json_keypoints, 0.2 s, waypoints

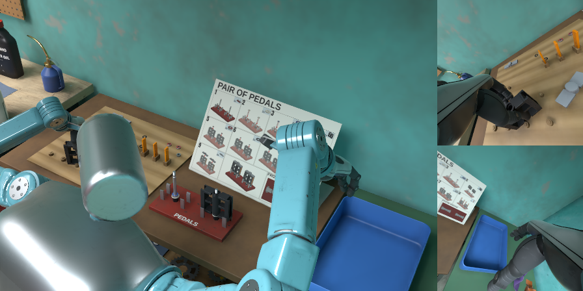R 422 -340 361, 0 0 -100, 97 -26 0, 96, tips 15 -12 123, 21 106 124, 4 106 125. L 402 499 79, 0 0 -100, -82 -58 0, 18, tips 15 -29 125, 21 -63 126, 4 -63 126. Base. Camera -293 -671 1067, 61 52 -60, 66 -75 1
{"right": {"points": [421.8, -340.3, 481.0, 365.8, -325.3, 361.0, 477.9, -355.1, 361.0], "thumb": [15.0, -12.1, 123.1], "index": [21.2, 105.6, 124.2], "middle": [4.0, 106.3, 125.3]}, "left": {"points": [401.9, 498.6, 199.4, 386.4, 487.7, 79.4, 417.7, 509.9, 79.5], "thumb": [15.3, -29.4, 125.1], "index": [20.9, -62.8, 126.0], "middle": [3.6, -62.8, 125.5]}, "base": [0.0, 0.0, 0.000]}

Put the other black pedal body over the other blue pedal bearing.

{"right": {"points": [421.8, -340.2, 481.0, 365.8, -325.2, 361.0, 477.9, -355.0, 361.0], "thumb": [15.0, -12.0, 123.1]}, "left": {"points": [401.9, 498.7, 199.0, 392.4, 492.1, 79.0, 411.4, 505.6, 79.0], "thumb": [16.3, -40.4, 122.1], "index": [20.9, -56.8, 124.0], "middle": [4.6, -61.8, 124.5]}}
